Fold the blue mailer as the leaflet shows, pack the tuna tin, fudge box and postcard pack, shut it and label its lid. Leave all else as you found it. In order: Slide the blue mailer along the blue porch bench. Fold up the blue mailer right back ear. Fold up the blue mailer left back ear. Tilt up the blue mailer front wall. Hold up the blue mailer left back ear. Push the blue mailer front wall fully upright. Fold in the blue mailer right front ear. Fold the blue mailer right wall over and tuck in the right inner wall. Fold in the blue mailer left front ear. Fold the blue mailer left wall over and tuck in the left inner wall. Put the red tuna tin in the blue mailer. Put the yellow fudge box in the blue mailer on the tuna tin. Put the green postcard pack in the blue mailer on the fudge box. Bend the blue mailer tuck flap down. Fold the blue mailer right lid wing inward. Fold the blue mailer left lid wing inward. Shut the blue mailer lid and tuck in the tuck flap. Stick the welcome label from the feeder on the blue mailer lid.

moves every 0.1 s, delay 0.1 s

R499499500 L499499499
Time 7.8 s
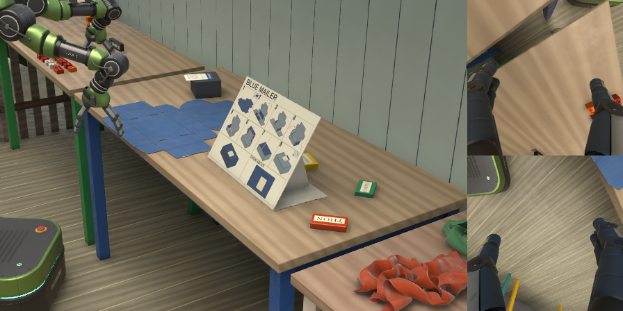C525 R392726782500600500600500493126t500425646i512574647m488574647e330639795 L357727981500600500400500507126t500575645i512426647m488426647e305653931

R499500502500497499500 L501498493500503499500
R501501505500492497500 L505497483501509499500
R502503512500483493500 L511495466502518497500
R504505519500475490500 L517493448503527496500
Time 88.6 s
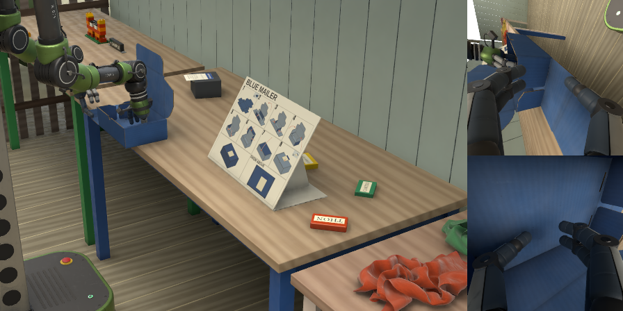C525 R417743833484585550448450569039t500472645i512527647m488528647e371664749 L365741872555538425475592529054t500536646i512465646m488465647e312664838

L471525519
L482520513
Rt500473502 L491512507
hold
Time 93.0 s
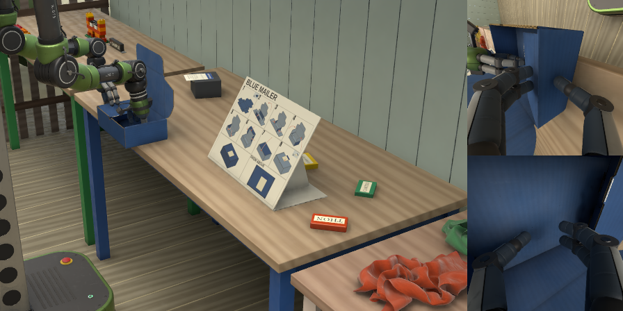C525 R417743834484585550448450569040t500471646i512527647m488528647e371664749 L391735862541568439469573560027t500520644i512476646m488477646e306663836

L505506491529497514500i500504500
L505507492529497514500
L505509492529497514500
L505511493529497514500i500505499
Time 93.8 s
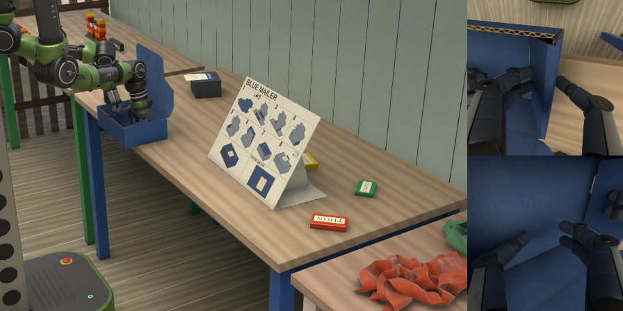C525 R417743834484585550448450569040t500471646i512527647m488528647e371664749 L392741860518598495450513586027t500522645i512478645m488479646e309664841

Lt500498500m500499500
hold
Li500500501
Lt500498499
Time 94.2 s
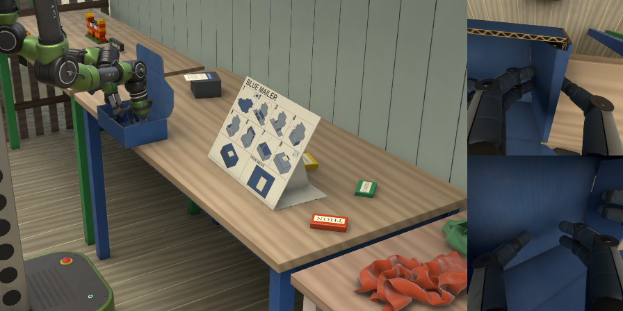C525 R417743834484585550448450569040t500471645i512527647m488528647e371664749 L393742860516599500450508586028t500523645i512478646m488478646e310664841

L502502500501499500500t500492498i500505499m500504499
L502503501502499501500t500488496i500509497m500508498
L501504502t500487496i500510497m500509498
L501503502t500487496i500509497m500508498
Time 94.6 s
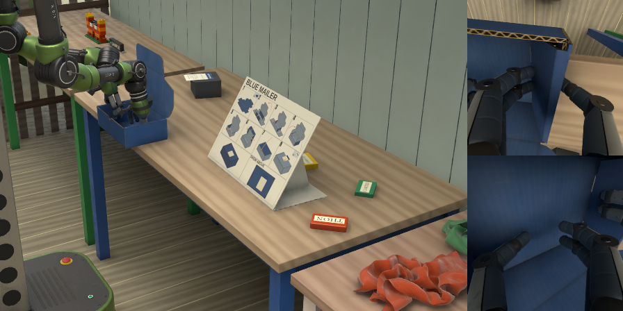C525 R417743834484585550448450569040t500471645i512527647m488528647e371664749 L392742860515599502449506586023t500521644i512480645m488481645e311664841

L501502502500500500500t500488496i500508498m500507498
L500502503499500499500t500488497i500510498m500508498
L500502503496501498500t500487496i500511497m500509497
L500501504493501495500t500487496m500511497
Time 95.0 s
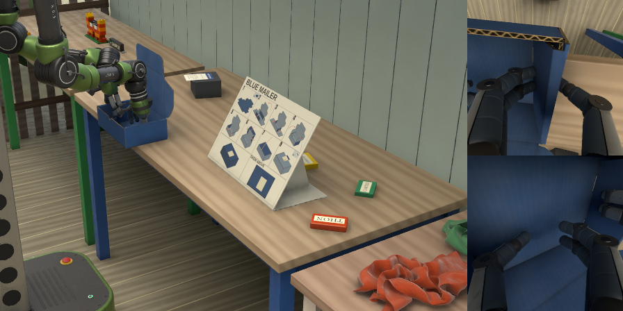C525 R417743834484585550448449569040t500471645i512527647m488528647e371664749 L392742861515599501449507586020t500518644i512480646m488481645e310664841

L499501504489501493500t500487495i500513495m500512496
L499501505486502492500t500486495i500515495m500513496
L498500505485502491500t500486495i500516495m500514495
L498499505486502491500i500517494m500516494
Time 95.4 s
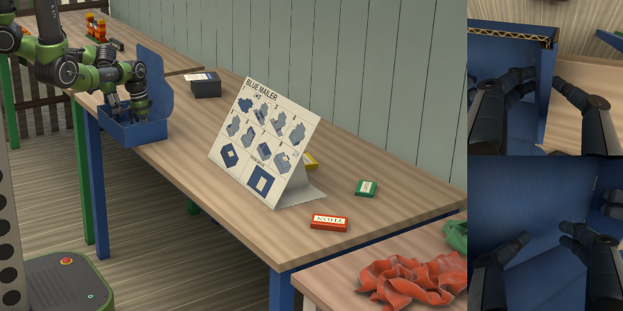C525 R417743834484585550448449569040t500471645i512527647m488528647e371664749 L392742861522597489452520585018t500515643i512480646m488481646e306663840

L499499505488501492500i500519493m500518493
L499499503492501494500
L500500502498500498500t500486495i500521492m500520492
L501502500505499503500
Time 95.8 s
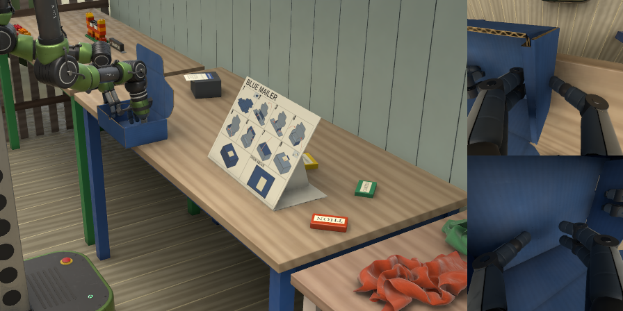C525 R417743834484585550449449569039t500471645i512527647m488528647e371664749 L391742862529593477455534583012t500512642i512483646m488484646e303663838

L502504499511498507500t500485495i500519492m500519492
L503507498514498509500
L503509498516498510500
L503511497516498509500
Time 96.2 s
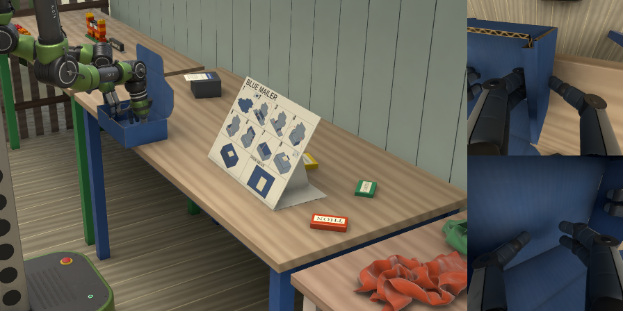C525 R417743834484585550448449569040t500471645i512527647m488528647e371663749 L391743862523597488452522585008t500511643i512486645m488486645e306663840

L503512498513498508500t500482491i500515494m500515494
hold
hold
hold
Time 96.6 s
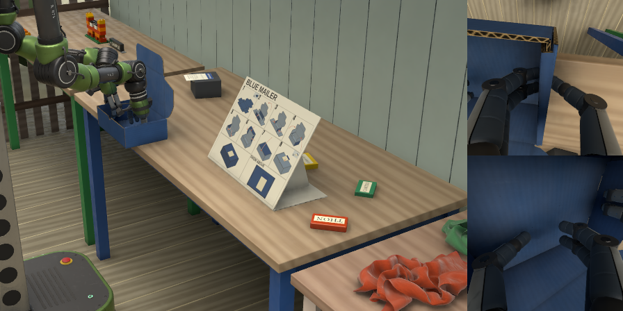C525 R417743834484585550448449569040t500471645i512527647m488528647e371663749 L392743862516599502449506586008t500512643i512487644m488488643e310664841

hold
hold
L502513499504499503500
L503514498507499505500
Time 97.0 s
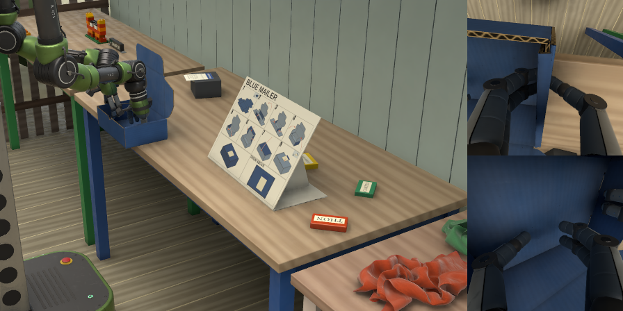C525 R417743834484585550448450569040t500470645i512527647m488528647e371664749 L391744862515599502449506586003t500510641i512489643m488489643e310664841

L503514497507499505500
L503514498504499504500
hold
Rt500475502
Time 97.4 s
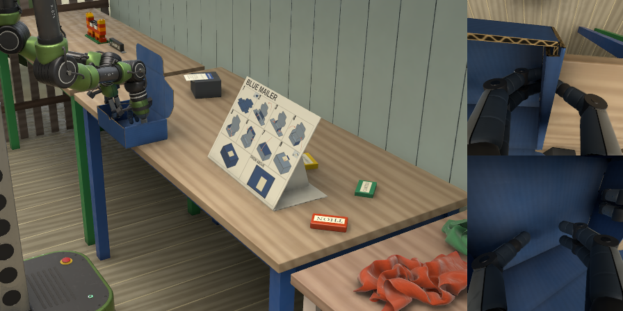C525 R417743834484585550448450569040t500470645i512527647m488528647e371664749 L392744862511599510448497585003t500510641i512490643m488490643e314664841

hold
hold
R499503499
R498491500t500476501
R496470499
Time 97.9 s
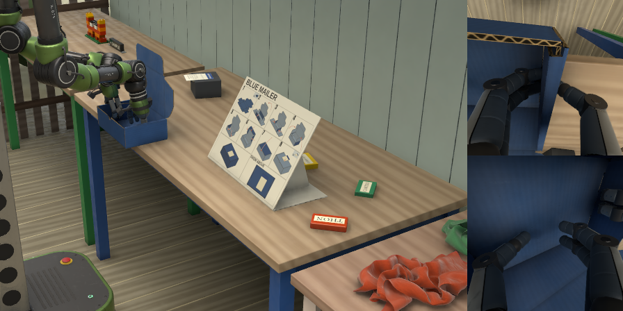C525 R417742834484585550448450569043t500468647i512527647m488528647e371664749 L392745862511599510448497585003t500510641i512490643m488490643e314664841

R497449497t500482500 L502510499
R505437496500501499500t500502500 L501506498
R515439494499501498500t500518499 L503502499
R528457493497501497500t500521499 L510500504
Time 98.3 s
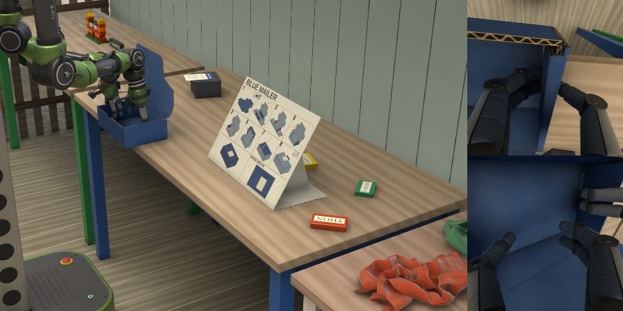C525 R417727833484585550448450569059t500452647i512528647m488528647e369664746 L392745862510599510448497585004t500510641i512490643m488490643e314664841

R539474494496501496500t500515498 L519499510
R545488494496501495500 L527500516
R547493494496501495500t500503499 L533500520
R547495493496501495500 L535501522
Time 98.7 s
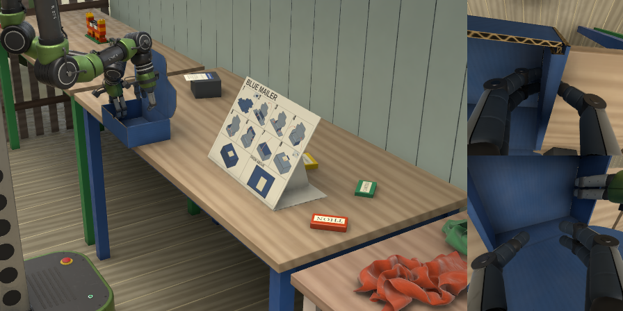C525 R429718831489588547447455572041t500470646i512528647m488528647e373664751 L398744865510599509448497585004t500510642i512489644m488489644e321663841

R547495493496501494500 L536501522
R546496493496502494500 L537501522
R546496494495502494500 L537501523
R542496495496501495500 L537501523
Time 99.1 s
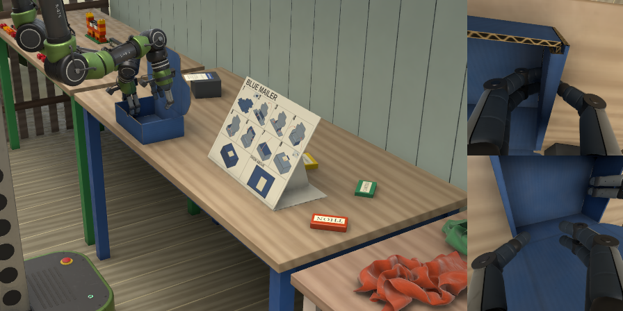C525 R445717829494590543446461574040t500470645i512528647m488528647e379663756 L410744872510599509448497585004t500510642i512489644m488489644e334661843

R535497496496501496500 L536501523
R522498497 L533501521
L528501517
R503499499500500499500 L518500511
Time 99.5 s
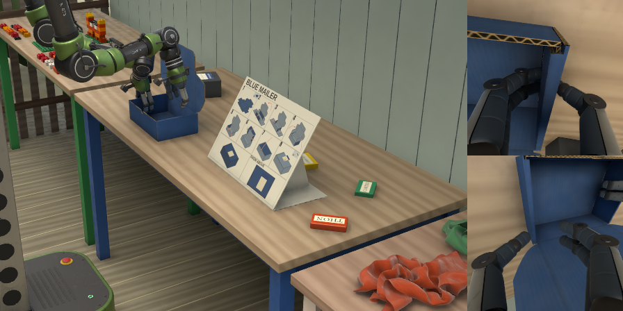C525 R456716827498592539445466576040t500470645i512528647m488528647e384661760 L423744880510599509448497585004t500510642i512489644m488489644e347657847

hold
L502501502
hold
hold
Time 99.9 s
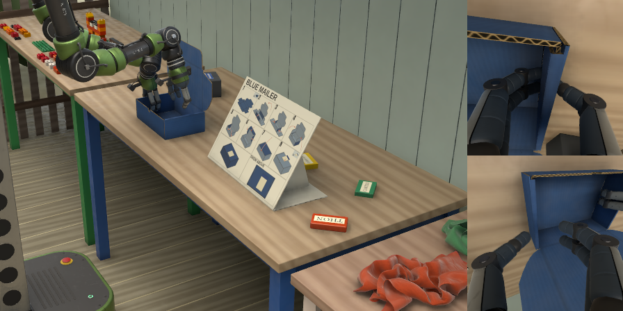C525 R456716827499592540445466576040t500470645i512528647m488528647e384662760 L425744881510599509448497585004t500510642i512489644m488489644e350656847

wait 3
R499500501 Lt500485493i500513495
hold
hold
L499500500t500492497i500506498m500507498
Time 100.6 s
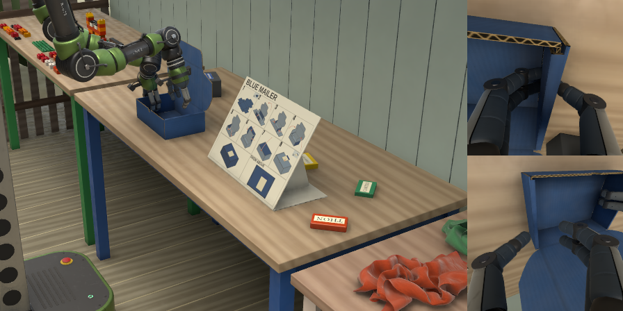C525 R456716827499592540445466576040t500470645i512528647m488528647e384662760 L425744881510599509448497585005t500510642i512489644m488489644e350656847

L499499500t500499500i500500499m500501500
L499498500t500501500i500498500m500499500
L499496500t500502500i500497500m500497500
L498488500t500503500i500497500m500497500
L498478500t500510501i500492501m500491501
L499462500t500514502i500489502m500488502
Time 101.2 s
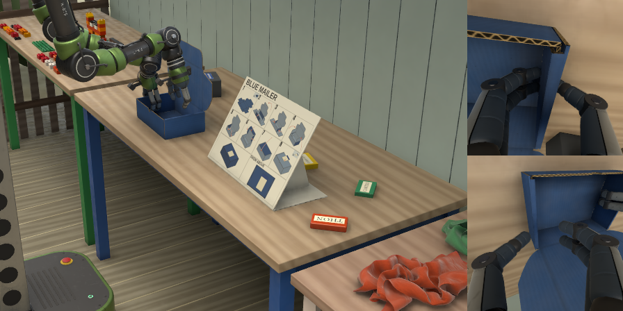C525 R456716828499592540445466576040t500470645i512528647m488528647e384662760 L425742882510599509448497585011t500514643i512485644m488485644e349656847

L499452503498501498500t500512502i500489502
L499458514490503492500t500508501m500493501
L499473525483506486500t500504501i500495501
L498493525484505487500
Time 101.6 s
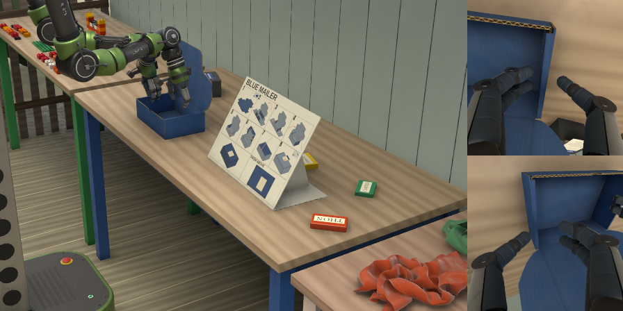C525 R456716827499592540445466576040t500470645i512528647m488528647e384662760 L425729883514599504449504586036t500527645i512474646m488474646e342659848

L499506517490504491500
L500514506t500501500m500499500
L500516501
L499514499
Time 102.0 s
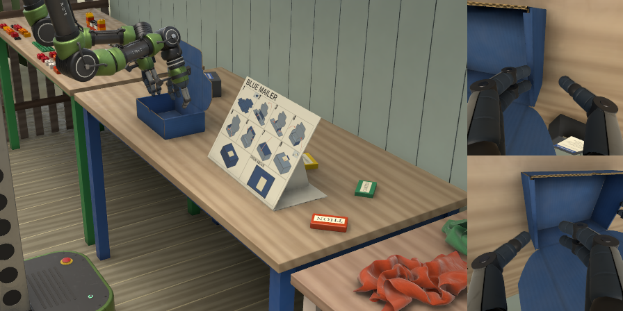C525 R456716828499592540445466576040t500470645i512528647m488528647e384661760 L426730889524597491455520587040t500529645i512471646m488473646e340659850

L498510499
L497501500i500504500m500498502
L497492500
L497485500i500505500m500497503
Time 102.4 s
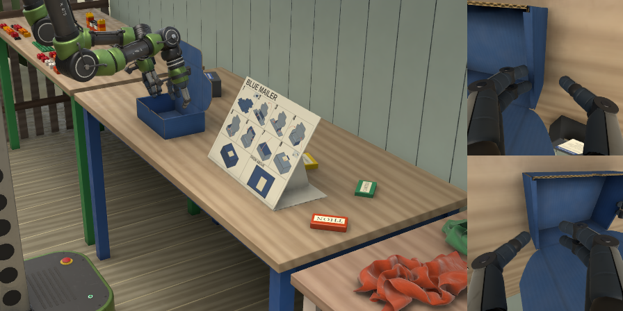C525 R456716827499592540445466576040t500470645i512528647m488528647e384661760 L426731889525596491455520587041t500529645i512469647m488473645e339659850

L498480500i500506499
L499483499i500502499m500500501
Li500499500m500501499
hold
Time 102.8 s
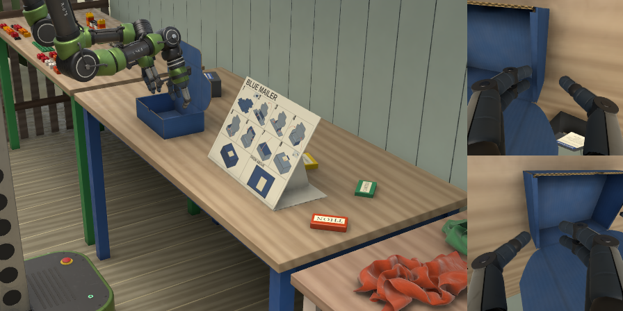C525 R456716828499592540445466576040t500470645i512528647m488528647e384662760 L425726889524597491454519587040t500529645i512474646m488471648e339660850

hold
hold
hold
hold
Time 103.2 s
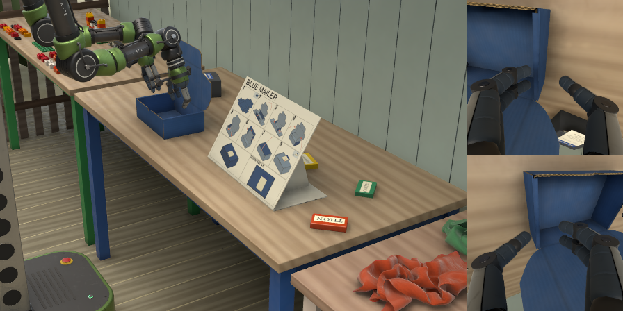C525 R456716828499592540445466576040t500470645i512528647m488528647e384662760 L426725889524597491454519587040t500529645i512472647m488472646e339660850

R500499493502506500500t500492500i500509500m500509500 Lt500509500i500491500m500491500
R502499485505513501500t500484500i500517500m500517500 Lt500517500i500483500m500483500
R505498472509524502500t500477500i500524500m500524500 Lt500524500i500476500m500476500
R507498462513533503500t500474500i500527500m500527500 Lt500526500i500473500m500473500
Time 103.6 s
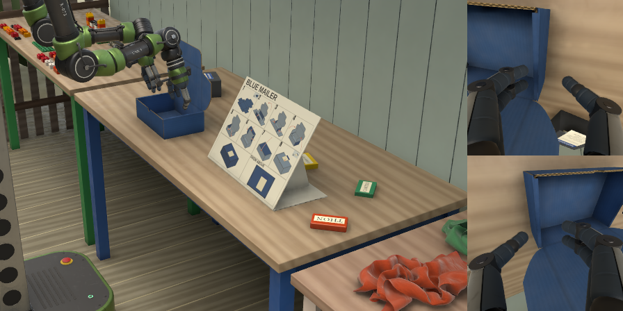C525 R457716825502591542451464579061t500460646i512538647m488539647e382662757 L426725889524597491454519587062t500540645i512461647m488461647e339660850

R509498453515540504500t500478500i500523499m500524499 Lt500526500i500477500m500475500
R510498450516544505500t500484500i500516499 Lt500522500i500478499m500478499
R510497448515546505500 Lt500513500
R510497448514547505500 L499498498t500506499i500491499
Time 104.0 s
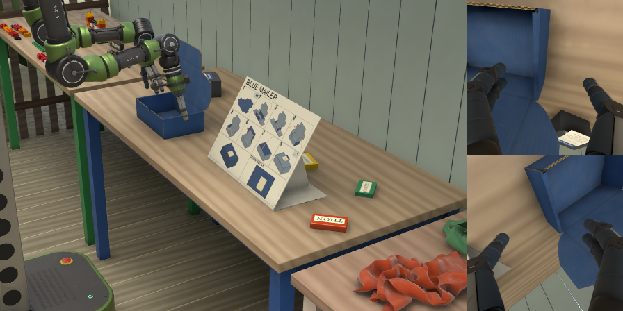C525 R460715811519583553490448585114t500434646i512565647m488565647e374663749 L425725889524597491454519587124t500571646i512431647m488430647e339660850

R510497449514547505500m500501500 L498494490500505499500t500502500m500498500
R510497449513547506500 L498488478501511499500
R510497450513547506500 L497480458502521499500
R511497450512547507500 L497473441503529498500
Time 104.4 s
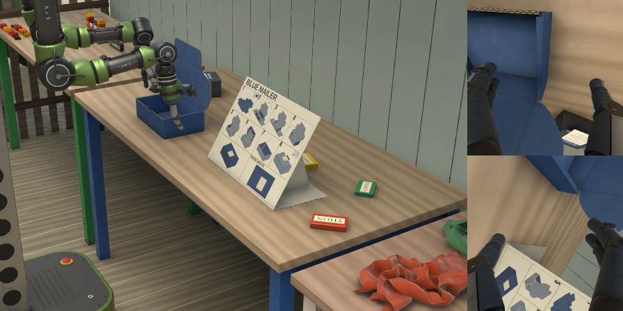C525 R464714794541577549536437569117t500432646i512566647m488567646e367664745 L425723885524597490460519590126t500575646i512426646m488426646e336661848

R511497450511548507500 L495472427503536498500
R511497450511548508500 L495475421503539497500
R512496450511548508500 L495481418503541497500
R512496450511548509500 L495486417504542497500
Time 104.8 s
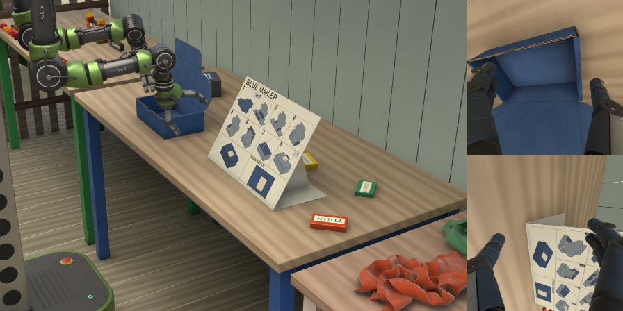C525 R469713778557575532569434531117t500432646i512566647m488567646e365664745 L424715862521597485498515599126t500575646i512426646m488426646e326663842

R513496450510547510500 L495491416504543497500
R513496450510547511500 L495495415503543497500
R513496450510547512500 L495500415503542498500
R513496450510547513500 L496503414503542498500
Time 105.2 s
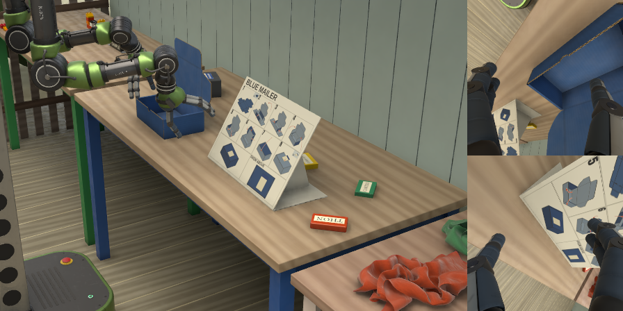C525 R473712761560580510580442483117t500432646i512566647m488567646e369664746 L423712834516597481545510589126t500575646i512426646m488426646e320663840

R514496449510547513500 L496505414503542497500
R514496449510547514500 L496507414503543497500
R514495448510547515500 L496507415503542497500
R514495448511546516500 L496507414503542497500
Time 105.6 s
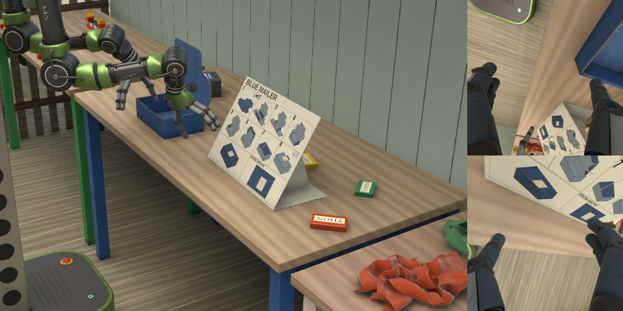C525 R478711744547588491566459437117t500432646i512566647m488567646e379663745 L421713807509598480581505559126t500575646i512426646m488426646e322663837

R515495447511546516500 L496507414503542498500
R515495446512545517500 L496506414503543498500
R515495446512545518500 L495504415503542498500
R515495445513544519500 L495502418502540497500
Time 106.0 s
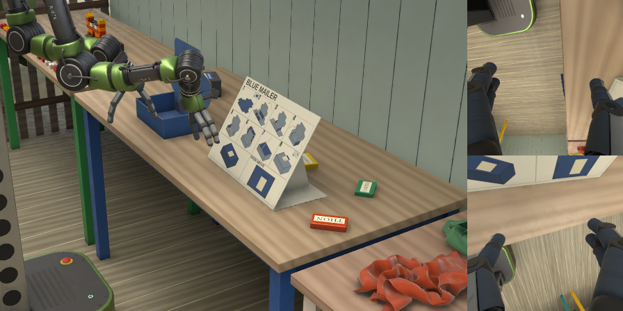C525 R482710726522596485530478407117t500432646i512566647m488567646e394660739 L420716779502598482599501515126t500575646i512426646m488426646e329662830

R514495445514544519500 L496500432501533498500
R514495446514542519500 L497499449501525498500
R511495455512535516500 L498498471500515499500
R508495466510526512500
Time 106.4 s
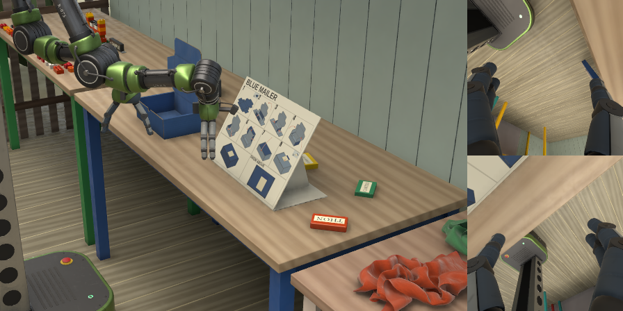C525 R487710709495600496485496401117t500432646i512566647m488567646e409653727 L419716757498599485598499479126t500575646i512426646m488426646e335659823

R504496480506515507500
L499499500
hold
hold
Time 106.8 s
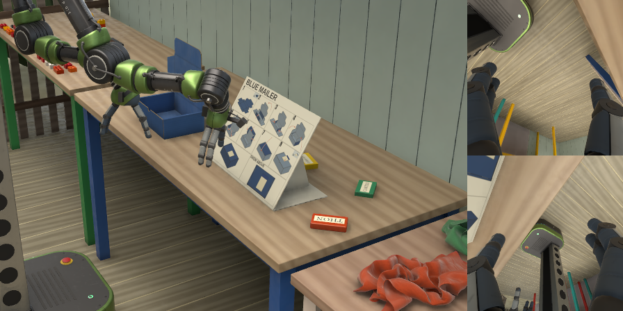C525 R489709702487599505468501405117t500432646i512566647m488567646e414649723 L419716755497599484597499475126t500575646i512426646m488426646e335659823

hold
hold
hold
L498499501
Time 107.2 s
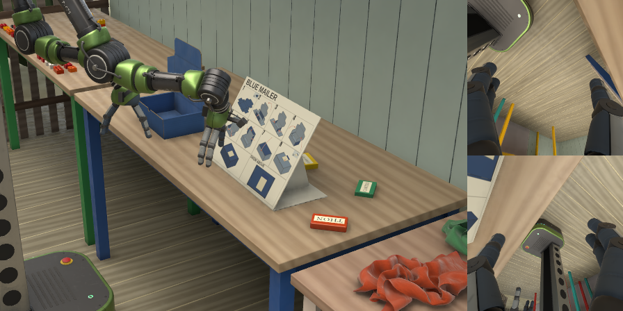C525 R489709702487599505468500405117t500432646i512566647m488567646e414649723 L419716755497599484597499476126t500575646i512426646m488426646e335659823

hold
hold
hold
hold
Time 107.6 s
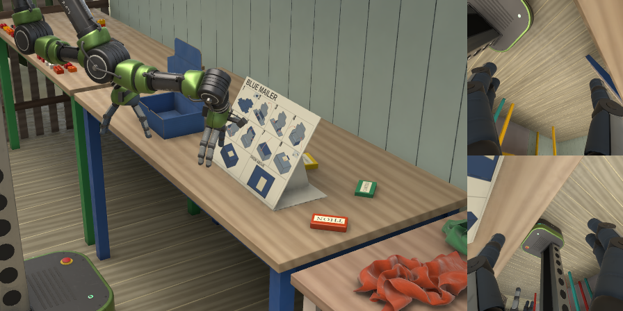C525 R489709702487599505468500405117t500432646i512566647m488567646e414649723 L418716756497599484597499476126t500575646i512426646m488426646e335659823

hold
B501498500
B503493500
B505487500
R500500499 B508481501
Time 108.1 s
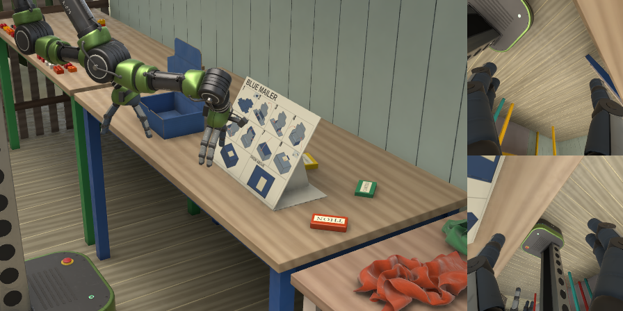C525 R490708701487599505468500405117t500432646i512566647m488567646e416649721 L420716754498599484597498476126t500575646i512426646m488426646e338659821

B510476501
B512472501
B513467500
B515463501
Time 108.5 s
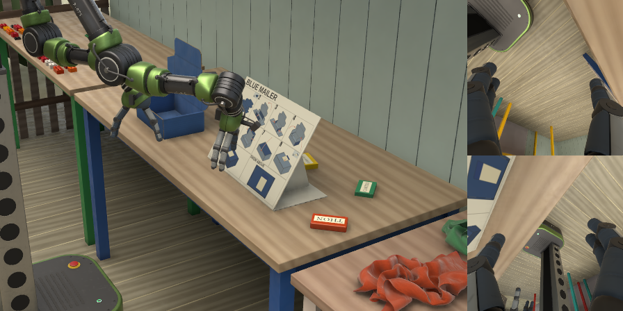C525 R501709693487599505468500405117t500432646i512566647m488567646e426649714 L431716747497599484597499476126t500575646i512426646m488426646e347659814

B517458501
B519454501
B521450501
L500500500 B522448501
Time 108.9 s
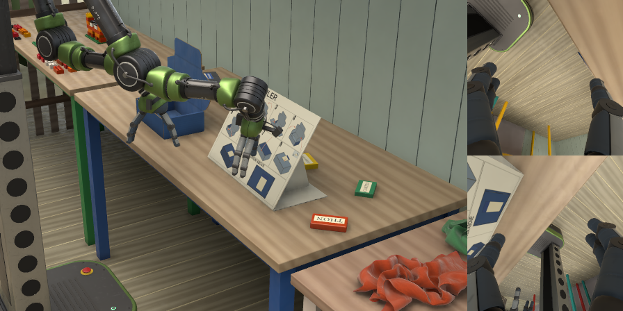C525 R517709682487599505468500405117t500432646i512566647m488567646e442649702 L447716735498599484597498476126t500575646i512426646m488426646e363659802

B523445501
B523442501
B524440502
B525439502
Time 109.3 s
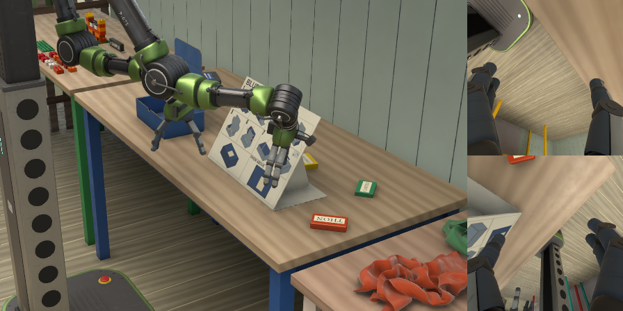C525 R538709667487599505469500405117t500432646i512566647m488567646e463649687 L467716720498599484597499477126t500575646i512426646m488426646e384659787

B526438501
B526437501
B526437502
B526438502
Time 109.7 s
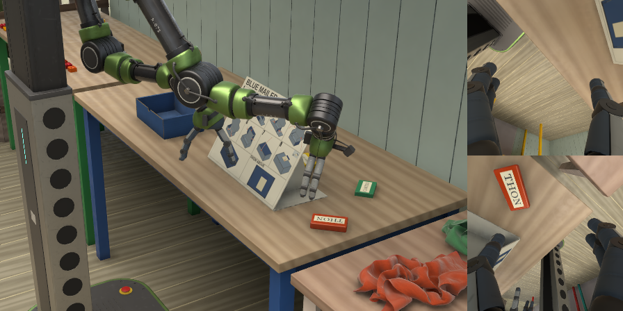C525 R561709651487599505469500405117t500432646i512566647m488567646e486649671 L490716704498599484597499477126t500575646i512426646m488426646e406659770

B525439501
B525440501
B524441501
B523444501
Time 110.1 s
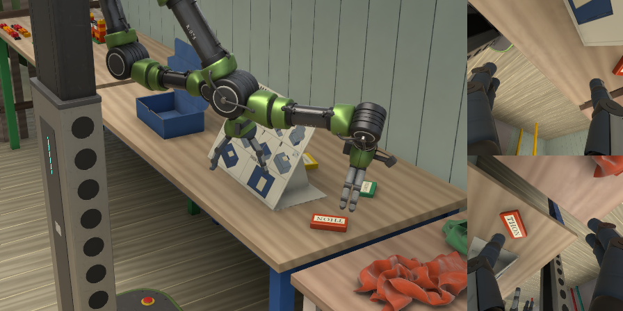C525 R583709636487599505470500405117t500432646i512566647m488567646e508649656 L512716689498599484597499477126t500575646i512426646m488426646e428659755

B522446501
B521449502
B520453502
B518457501
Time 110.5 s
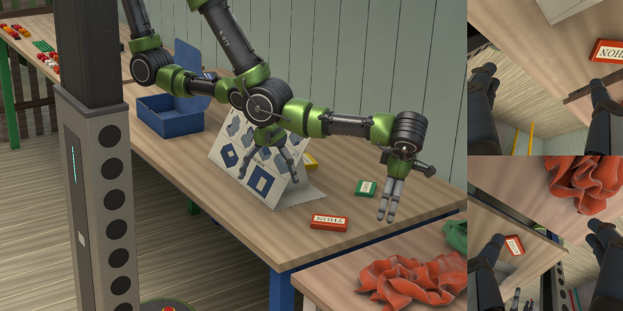C525 R603709623487599505470501405117t500432646i512566647m488567646e527649643 L531716675498599484597499478126t500575646i512426646m488426646e446659741

B516461500
B514465501
B513470501
B511475501
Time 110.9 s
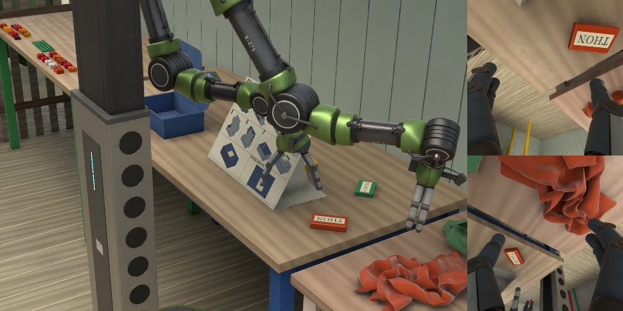C525 R616709614487599505470501405117t500432646i512566647m488567646e540650634 L544716666498599484598499478126t500575646i512426646m488426646e459659732

B508480500
B506485500
B504490500
hold
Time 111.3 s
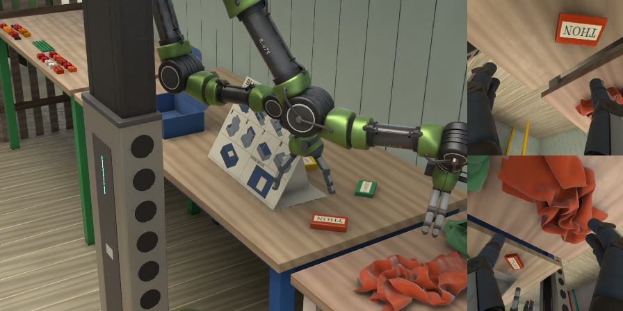C525 R622709610487599505470500405117t500432646i512566647m488567646e546650629 L551716662498599484598499478126t500575646i512426646m488426646e465659728

hold
hold
L506503504
L517508508
